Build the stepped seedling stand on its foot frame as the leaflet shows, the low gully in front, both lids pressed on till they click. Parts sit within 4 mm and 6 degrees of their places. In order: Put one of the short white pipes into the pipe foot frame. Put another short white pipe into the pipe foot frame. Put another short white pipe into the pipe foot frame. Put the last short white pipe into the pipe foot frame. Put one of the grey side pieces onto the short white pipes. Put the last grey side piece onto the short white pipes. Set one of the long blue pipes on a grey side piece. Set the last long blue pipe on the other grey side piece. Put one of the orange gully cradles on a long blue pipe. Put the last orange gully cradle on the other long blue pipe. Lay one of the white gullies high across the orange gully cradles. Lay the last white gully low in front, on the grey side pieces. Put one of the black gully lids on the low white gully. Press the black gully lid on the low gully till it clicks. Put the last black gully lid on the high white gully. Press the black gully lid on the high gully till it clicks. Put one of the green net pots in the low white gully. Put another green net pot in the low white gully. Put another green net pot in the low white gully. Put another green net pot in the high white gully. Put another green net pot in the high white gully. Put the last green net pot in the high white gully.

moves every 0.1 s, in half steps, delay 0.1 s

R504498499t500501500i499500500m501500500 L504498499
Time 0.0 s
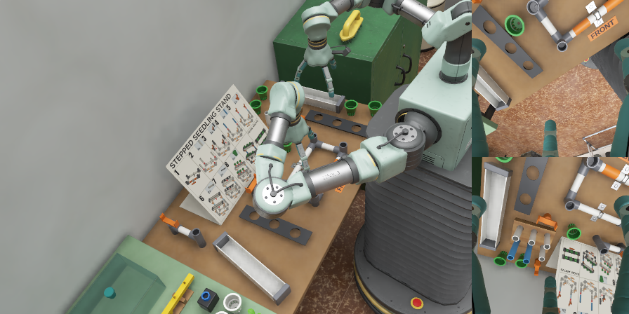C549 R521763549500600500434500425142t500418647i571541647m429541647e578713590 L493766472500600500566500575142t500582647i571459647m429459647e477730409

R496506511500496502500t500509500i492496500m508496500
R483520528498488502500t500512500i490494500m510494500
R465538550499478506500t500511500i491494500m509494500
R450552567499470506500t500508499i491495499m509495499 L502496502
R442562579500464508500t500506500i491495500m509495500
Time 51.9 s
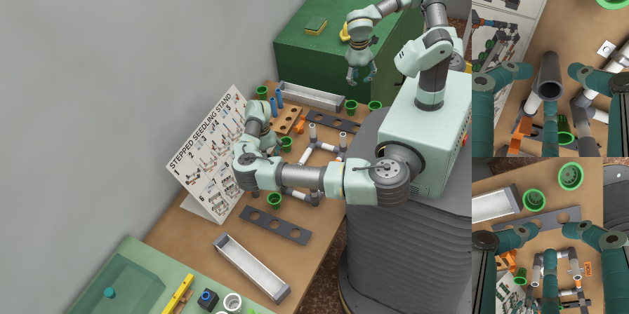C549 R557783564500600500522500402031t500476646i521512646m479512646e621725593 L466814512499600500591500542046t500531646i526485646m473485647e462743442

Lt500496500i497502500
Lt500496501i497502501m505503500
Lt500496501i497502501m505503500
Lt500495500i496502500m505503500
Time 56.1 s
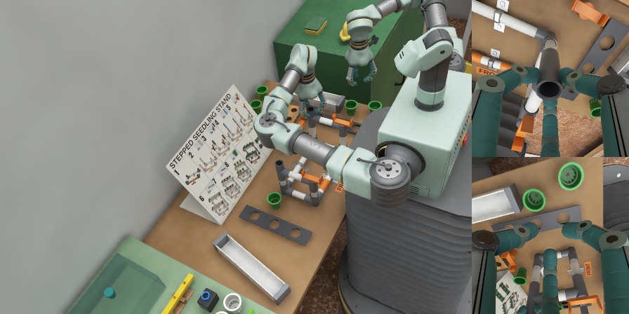C549 R557783564500600500522500402031t500476646i521512646m479512646e621725593 L510786536503600499465502594023t500519646i518489646m484491646e479737473

L502530498
L502524498
L502514496
hold
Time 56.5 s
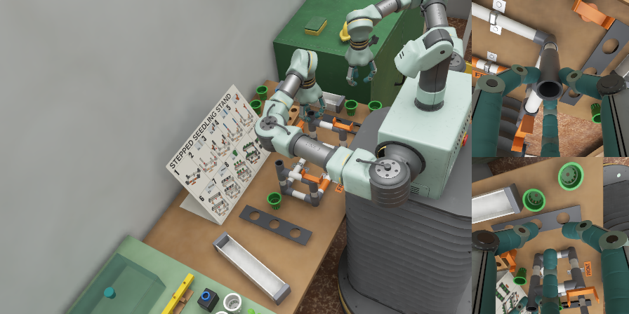C549 R557783564500600500522500402031t500476646i521512646m479512646e621725593 L510792536502600499465502594023t500519646i518489646m484491646e479741473

hold
hold
hold
R497486516500502500500t500499500i501501500m499501500 Lt500487494i483510491m518510490
R494472538 L500496498t500499500i499500500m501500500
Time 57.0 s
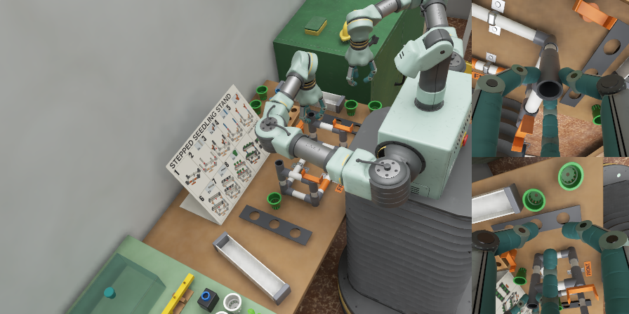C549 R557783564500600500522500402031t500476646i521512646m479512646e621725593 L510793536502600499465502594023t500519646i518489646m484491646e479742473

R489456565500504500500 Lt500502500i501499500m499499500
R486446581502506500500 L500492498t500503500i502499500m498499500
R484438593502508498500 L500476496t500503499i503499499m497499499
R483434597502508498500 L498456490t500506500i505498500m493497500
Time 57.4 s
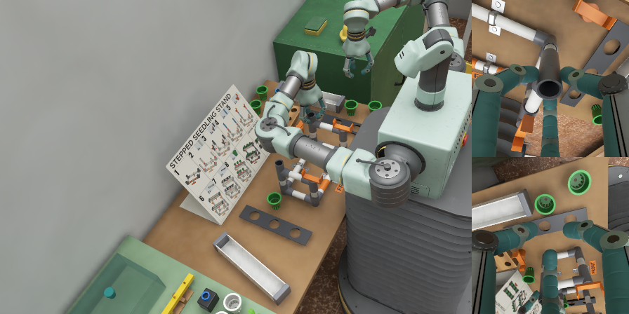C549 R555778573500600500520500402034t500475646i522513646m478513646e623723593 L510793536503600499465502594028t500521646i520488646m482489647e479741473

R484434593 L489442475i505497500
R486442583502506500500 L478438455i503499501m496497500
R491460555 L460442428
R495478526 L449450406t500501500e444478427
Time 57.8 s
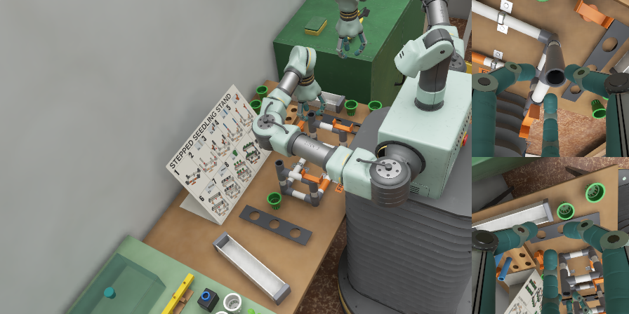C549 R552768589500600500516500401034t500475646i522513646m478513646e622719592 L508785533502600499465502594039t500527646i524486646m476486647e477736470

L439460391
L436470383
L434480381
L434486379
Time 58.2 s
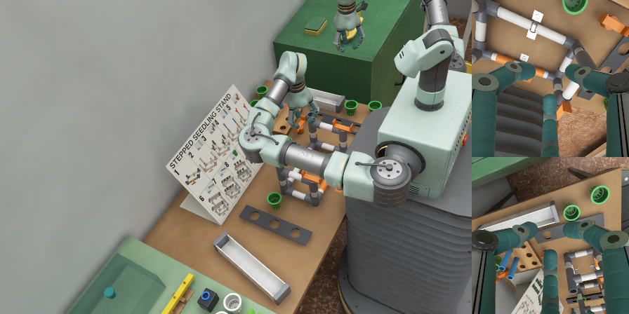C549 R552766593500600500515500401034t500475646i522513646m478513646e621718592 L499778517502600500465501594040t500528646i524486647m476486647e467733456

L432492379
L432494379
L432498379e470504375
L434502379
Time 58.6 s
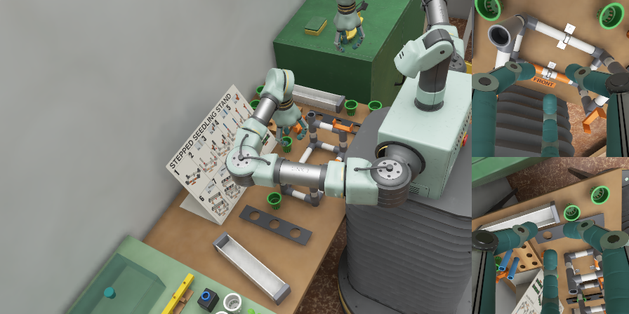C549 R552766593500600500515500401034t500475646i522513646m478513646e621718592 L488777498503600500465501594040t500528646i524486647m476486647e459732435

L434506379
L434508379
L434512379
L436516383
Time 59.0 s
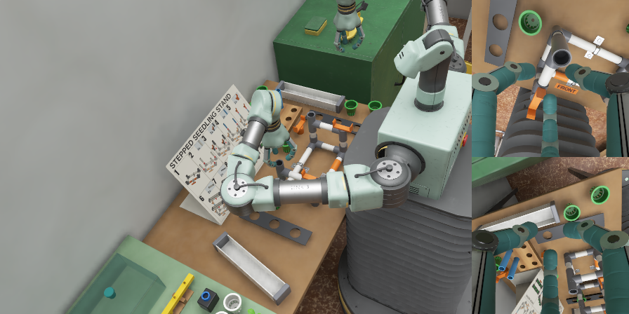C549 R552766593500600500515500401034t500475646i522513646m478513646e621718592 L477778478503600500465501594040t500528646i524486647m476486647e456733413

L443524397
L454528414
L471522443
hold
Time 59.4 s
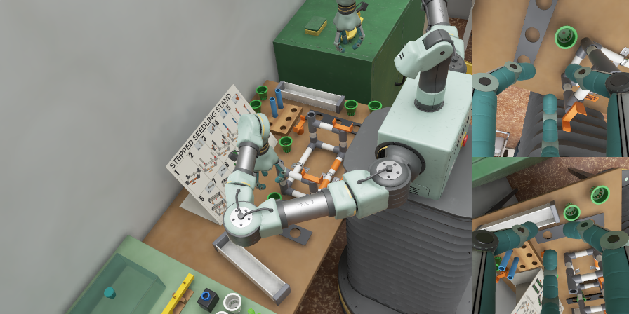C549 R552766593500600500515500401034t500475646i522513646m478513646e621718592 L468781461503600500465501594040t500528646i524486647m476486647e458734392

hold
L500498498
hold
L500498498500500502500
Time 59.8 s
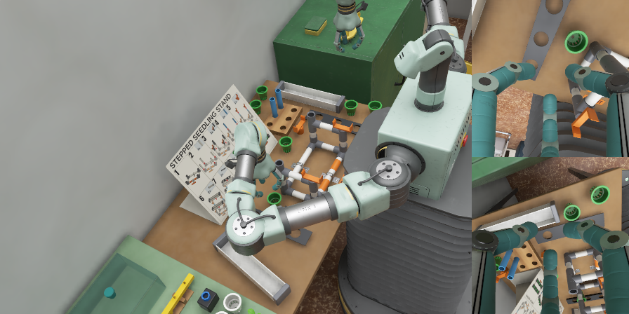C549 R552766593500600500515500401034t500475646i522513646m478513646e621718592 L466783457503600499465502594040t500528646i524486647m476486647e459734388

hold
L502498498
hold
B499500504
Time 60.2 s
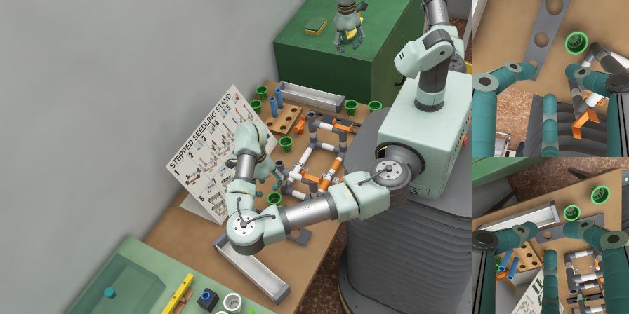C549 R552766593500600500515500401034t500475646i522513646m478513646e621718592 L466783457502600499465501594040t500528646i524486647m476486647e459734388

B497501514
B494501530
B491502546
B488502560
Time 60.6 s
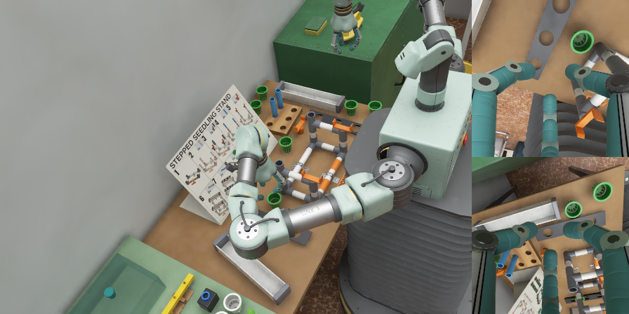C549 R547766591500600500519500402034t500475646i522513646m478513646e616718593 L467783452502600499461502592040t500528646i524486647m476486647e462734383

B487502568
B486502573
B486502573
B486502569
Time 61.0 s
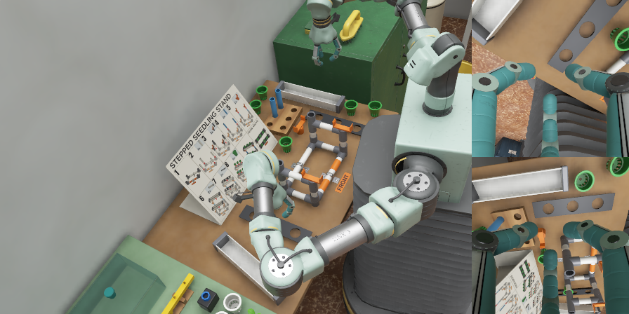C549 R526765577500600501537501407034t500475646i522513646m478513646e594718593 L473783426502600500445501583040t500528646i524486647m476486647e482734358

B488502561
B490502550
B493501536
B496501519
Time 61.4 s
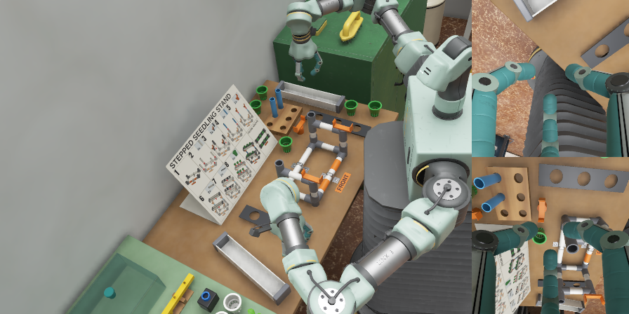C549 R509765561500600501553501415034t500475646i522513646m478513646e572718589 L483783403502600500431501572040t500528646i524486647m476486647e504734337

hold
hold
hold
hold
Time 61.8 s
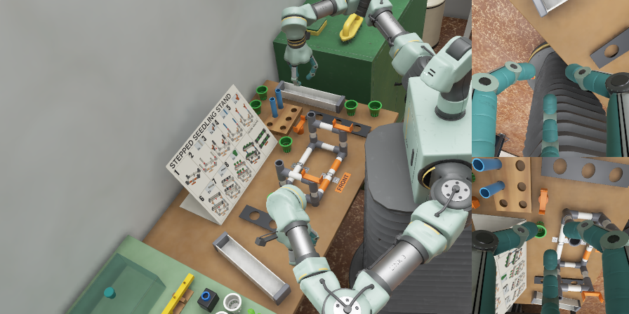C549 R505766558500600501556500417034t500475646i522513646m478513646e568718587 L485783399502600500428501570040t500528646i524486647m476486647e509734334

hold
hold
hold
hold
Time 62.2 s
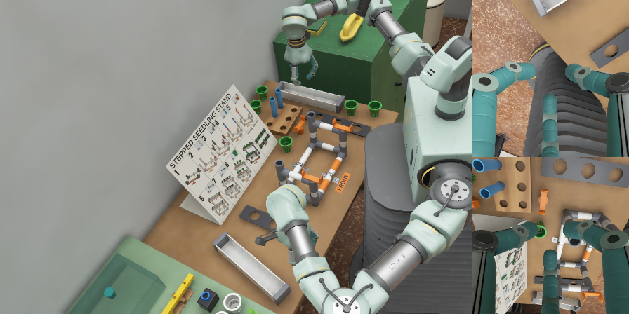C549 R506766558500600501556500417034t500475646i522513646m478513646e569718587 L486783399502600500428501570040t500528646i524486647m476486647e509734334

R489510515500488500500
R478522532500476500500
R465534548500464500500
R459540557500460500500
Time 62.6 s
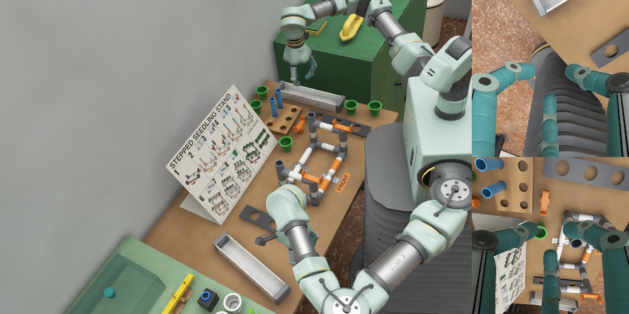C549 R504767560500600501560500420034t500475646i522513646m478513646e568719587 L486783399502600500428501570040t500528646i524486647m476486647e509734334

R456544560500456500500
R455548562500456500500
R455548562499454502500
R456550560501454503500
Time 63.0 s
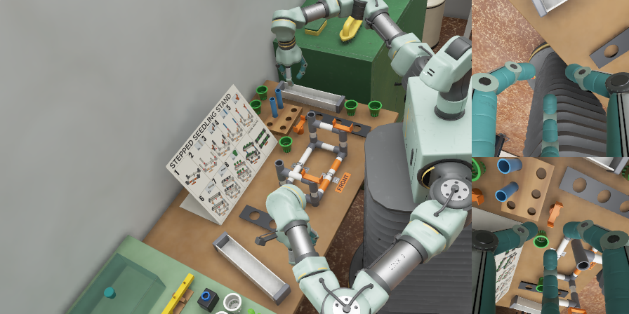C549 R497774570501600500577499436034t500475646i522513646m478513646e565720587 L485783400502600500428501570040t500528646i524486647m476486647e509734334

R456550560501454503500
R456552560502454501500
R456556560500456500500
R459558557500458500500
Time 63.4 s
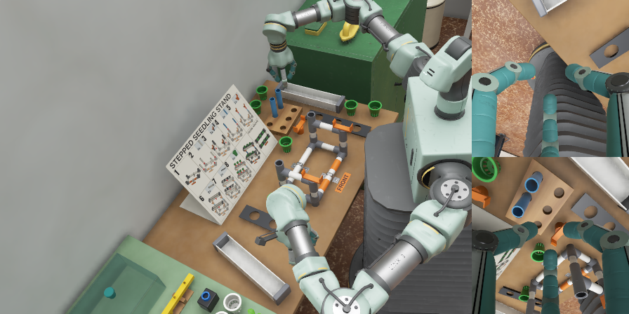C549 R489783580500600500591500459034t500475646i522513646m478513646e559723585 L486783400502600500428501570040t500528646i524486647m476486647e509734334

R466558546501466503500
R478554532501476503500
R489536517501486503500
hold
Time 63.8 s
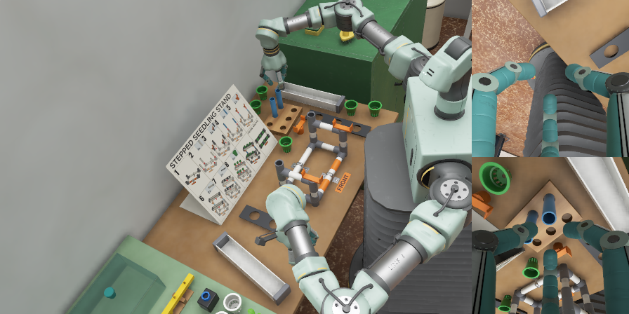C549 R482793588500600500598500478034t500475646i522513646m478513646e553727583 L485783400502600500428501570040t500528646i524486647m476486647e509734334

hold
R503498499
hold
hold
R503508499
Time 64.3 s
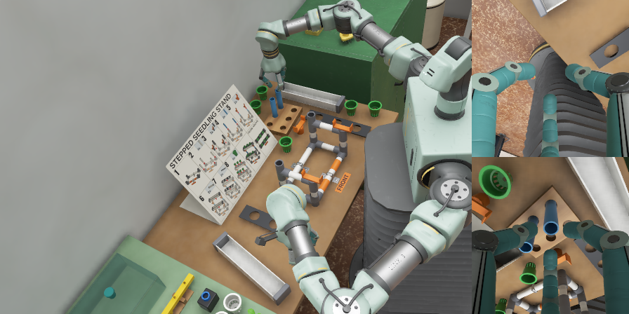C549 R482796589500600500598500481034t500475646i522513646m478513646e552728582 L486783400502600500428501570040t500528646i524486647m476486647e509734334

R503522497501500498500
R503536497
R502542496
R503540499
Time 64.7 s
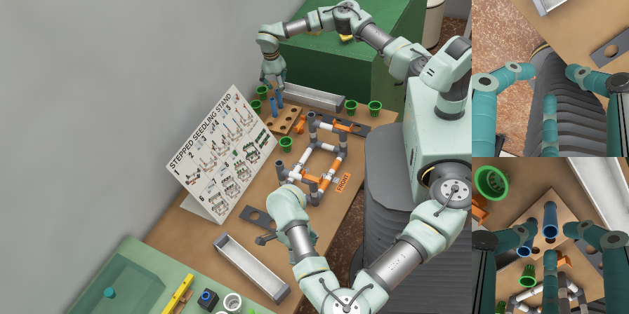C549 R482799589500600500598500481034t500475646i522513646m478513646e552729582 L486783400502600500428501570040t500528646i524486647m476486647e509734334

R503534499
R503520499
hold
hold
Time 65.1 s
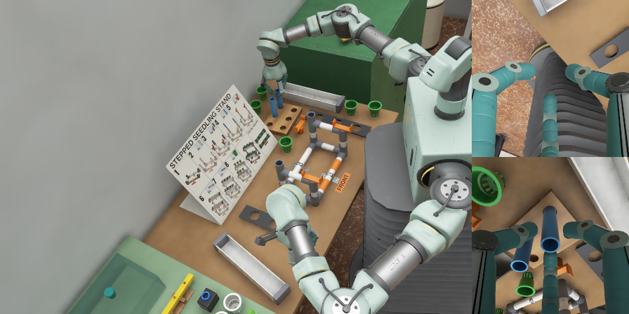C549 R482806589501600500598499481034t500475646i522513646m478513646e551732582 L485783400502600500428501570040t500528646i524486647m476486647e509734334

hold
Rt500504500i497498500m503498500
Rt500505500i496498500m504498500
hold
Rt500505500i496498500m504498500
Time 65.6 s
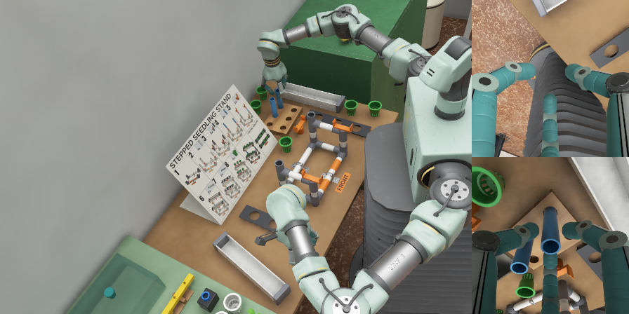C549 R482806589501600500598500481029t500478646i520512646m480512646e551733582 L486783400502600500428501570040t500528646i524486647m476486647e509734334

Rt500505500i496498500m504498500
Ri496498500m504498500
Rt500505500i496497500m504497500
Rt500501500i500499500m501499500
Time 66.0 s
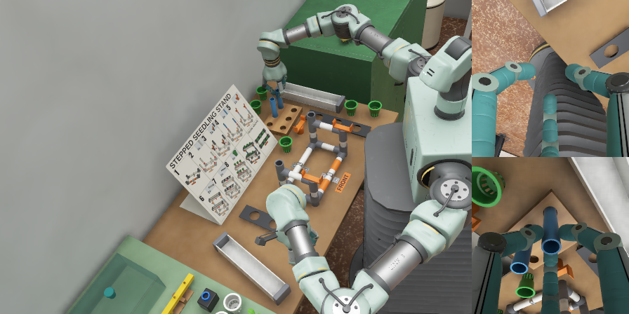C549 R482806589501600500598499481020t500483647i516510647m484510647e551733582 L486783400502600500428501570040t500528646i524486647m476486647e509734334

Rt500506497i493496496m507495496
Rt500511494i487492492m514492492
R503494499t500514492i482490489m518490489
R503472499t500513493i484491490m517490490
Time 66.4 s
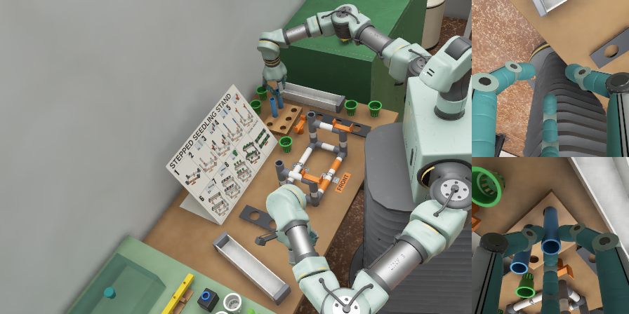C549 R482806589501600500598499481017t500485646i514508646m485509646e551733582 L486783400502600500428501570040t500528646i524486647m476486647e509734334

R504448495i484491491m516490490
R510428480500502500500
R520420463
R531414441500504500500
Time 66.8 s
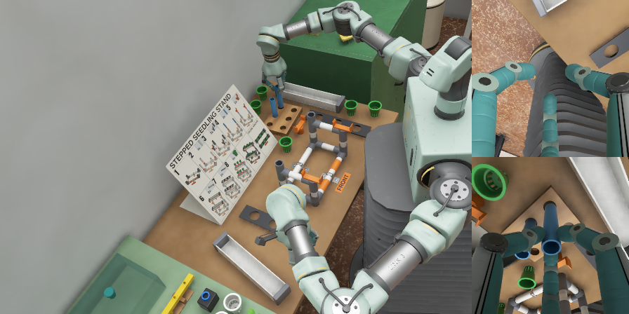C549 R483798588500600500598500481016t500485646i514508646m486509646e552730582 L485783400502600500428501570040t500528646i524486647m476486647e509734334

R538410423500504500500
R546408411500506500500
R550410406500506500500
R550412404500506500500
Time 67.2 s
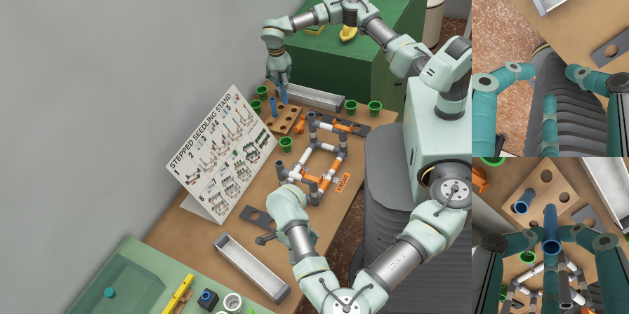C549 R488784576500600500598500478016t500485646i514508646m486509646e558724585 L486783400502600500428501570040t500528646i524486647m476486647e509734334

R552414400498506499500
R552418400498506499500e508464497
R553420398499506497500e503458493
R553424397501506498500e496460490
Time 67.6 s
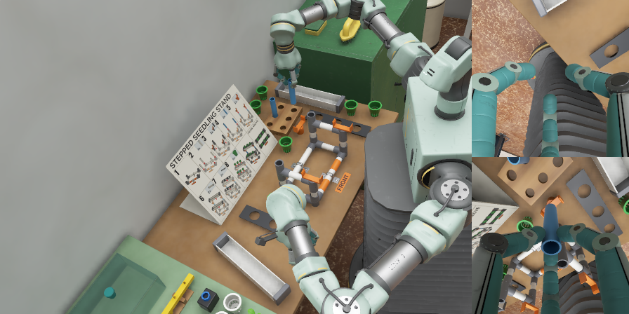C549 R497771560500600500597500475016t500485646i514508646m486509646e562719586 L486783400502600500428501570040t500528646i524486647m476486647e509734334

R553430397501506498500
R552440400500506500500
R548456410498506499500
R538484429
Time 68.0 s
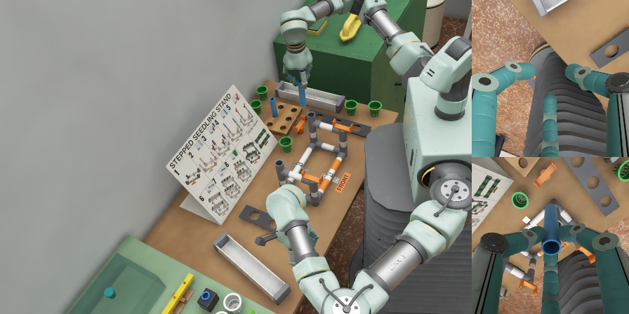C549 R505760544500600501596500471016t500485646i514508646m486509646e562713584 L486783399502600500428501570040t500528646i524486647m476486647e509734334

R529508451
R515516474
R507512488
hold
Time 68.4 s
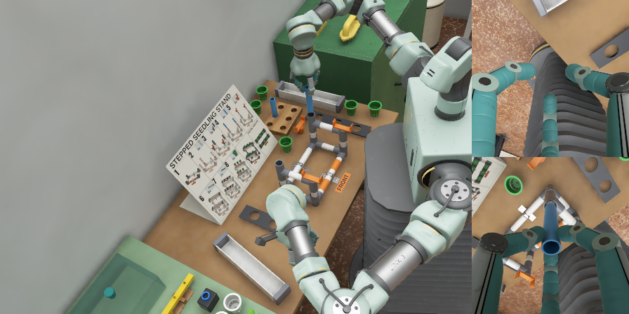C549 R509761536500600500595500470016t500485646i514508646m486509646e560712583 L485783399502600500428501570040t500528646i524486647m476486647e509734334

hold
hold
R502502501
R501510503
R501514503
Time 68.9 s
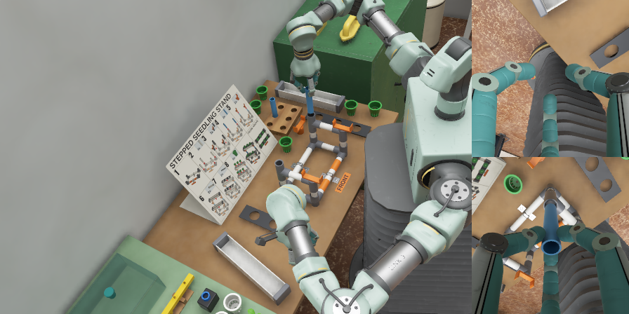C549 R509761536501600500595499470016t500485646i514508646m486509646e560713583 L486783399502600500428501570040t500528646i524486647m476486647e509734334

R502516501
R502518501
R503522499
R503530499
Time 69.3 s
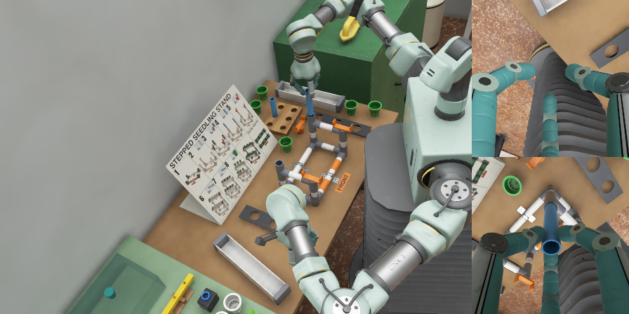C549 R509764536501600500595499470016t500485646i514508646m486509646e560714584 L486783399502600500428501570040t500528646i524486647m476486647e509734334

R503534499t500512494i484492491m516489490
R502532501
R503526499
R503516499
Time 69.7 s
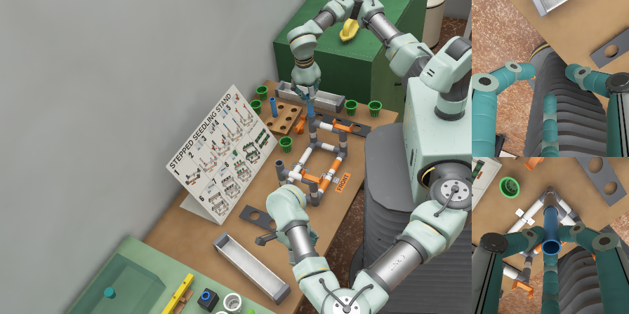C549 R509770536501600500595499470016t500485646i514509646m486509646e560717584 L486783399502600500428501570040t500528646i524486647m476486647e509734334

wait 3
Rt500509496i488494494m512492493
Rt500503499i496498498m504497498
Rt500499500i501500500m499500500
Rt500498500i502501500m498501500
Rt500497500i503502500m498501500
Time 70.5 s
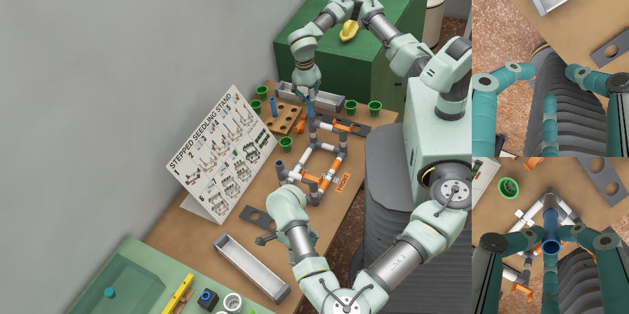C549 R510772536501600500595499470019t500484646i515509646m484509646e560718585 L486783399502600500428501570040t500528646i524486647m476486647e509734334

Rt500496500i503502500m497502500
Rt500493500i505503500m495503500
hold
R503496499
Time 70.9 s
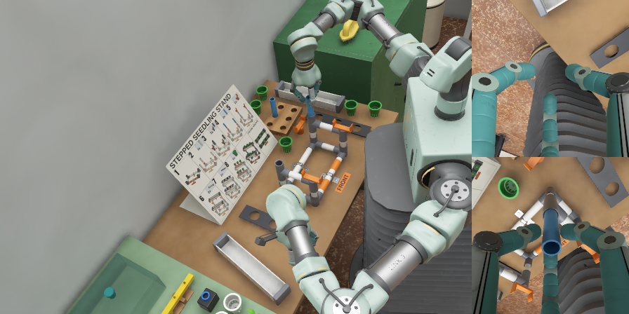C549 R509772536501600500595499470028t500478646i519511646m481512646e560718585 L485783399502600500428501570040t500528646i524486647m476486647e509734334

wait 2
Ri501500500
R500492500
R500474500
R498454506
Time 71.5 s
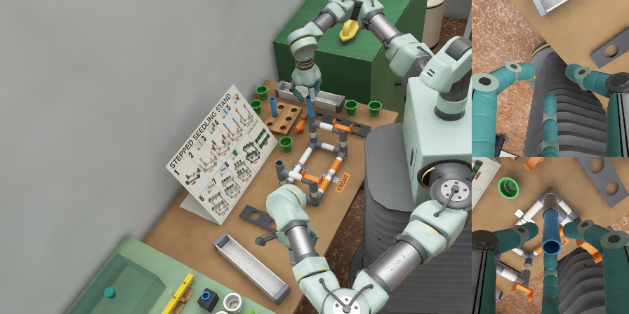C549 R509771536501600500595499470033t500476646i522513646m479513646e560718585 L486783399502600500428501570040t500528646i524486647m476486647e509734334

R489444517
R476448533500498500500
R455466557500496500500
R437488580500494500500
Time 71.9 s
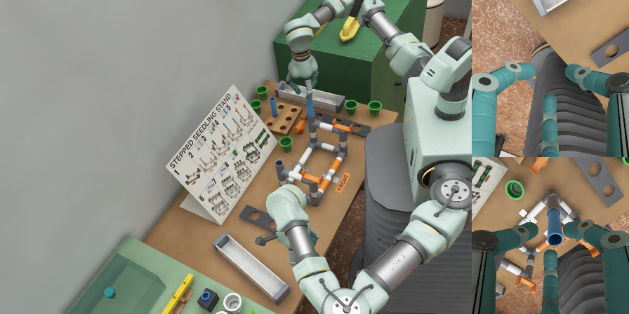C549 R507763539501600500596499470033t500476646i522513646m478513646e560715584 L486783399502600500428501570040t500528646i524486647m476486647e509734334

R425514599500492500500
R420534605501492503500
R420552605501492503500
R423564602501492503500
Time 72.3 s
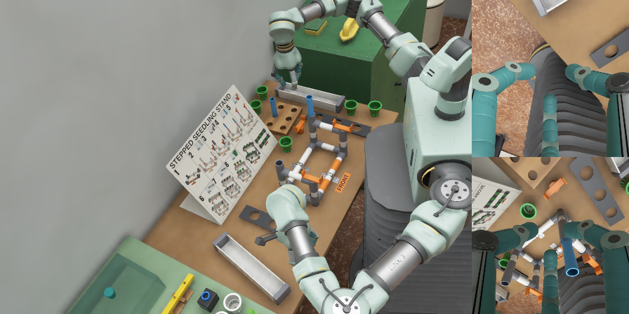C549 R494766555501600499597499474033t500476646i522513646m478513646e559714583 L485783399502600500428501570040t500528646i524486647m476486647e509734334

R425576597502492501500
R430586590504492502500
R440594577
R453598563501496503500
